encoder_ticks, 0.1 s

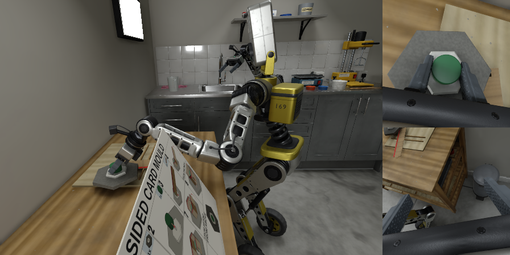R joints 71 60 -18 120 -64 89 3, 356 -175 1162, 31 73 -61, 90 -43 -5, 110. L joints -25 56 56 93 -129 72 9, 337 697 896, 54 40 -75, 60 -80 0, 40. Torso joints 337. Base. Camera -272 1006 1276, 58 -73 -36, -79 -61 -3
2852,2729,1842,3410,1314,3060,2080,110,1759,2681,2679,3110,583,2871,2153,40,337,0,0,2048

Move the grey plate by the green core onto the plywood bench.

2848,2731,1845,3411,1316,3058,2078,110,1706,2603,2760,3226,635,2916,2075,30,337,0,0,2048
